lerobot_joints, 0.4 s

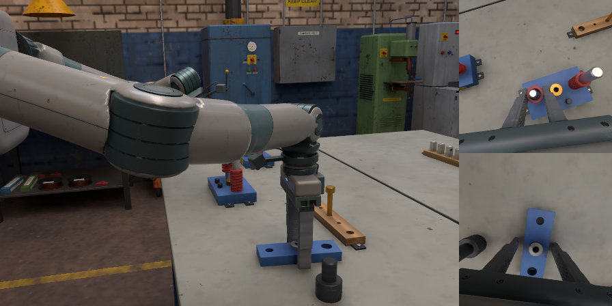R joints 73 39 -83 81 -103 84 -131, 686 -284 14, 0 0 -100, 13 99 0, 78. L joints 61 42 -66 116 -130 88 56, 647 184 95, 45 -8 -89, -18 -98 0, 34. Torso joints 750. Base. Camera 406 -967 398, 20 95 -24, 98 -22 -3
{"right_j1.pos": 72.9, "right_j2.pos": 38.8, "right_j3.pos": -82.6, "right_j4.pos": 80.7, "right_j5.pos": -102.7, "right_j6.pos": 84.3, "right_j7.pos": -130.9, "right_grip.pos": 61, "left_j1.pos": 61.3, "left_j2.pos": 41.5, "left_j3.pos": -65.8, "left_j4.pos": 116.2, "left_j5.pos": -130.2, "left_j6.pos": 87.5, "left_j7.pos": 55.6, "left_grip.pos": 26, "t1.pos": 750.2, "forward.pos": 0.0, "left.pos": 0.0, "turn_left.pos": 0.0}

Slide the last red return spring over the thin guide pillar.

{"right_j1.pos": 72.9, "right_j2.pos": 38.8, "right_j3.pos": -82.6, "right_j4.pos": 80.7, "right_j5.pos": -102.7, "right_j6.pos": 84.3, "right_j7.pos": -130.9, "right_grip.pos": 61, "left_j1.pos": 59.0, "left_j2.pos": 41.4, "left_j3.pos": -66.7, "left_j4.pos": 115.1, "left_j5.pos": -132.7, "left_j6.pos": 85.3, "left_j7.pos": 55.4, "left_grip.pos": 19, "t1.pos": 750.3, "forward.pos": 0.0, "left.pos": -0.1, "turn_left.pos": 0.0}
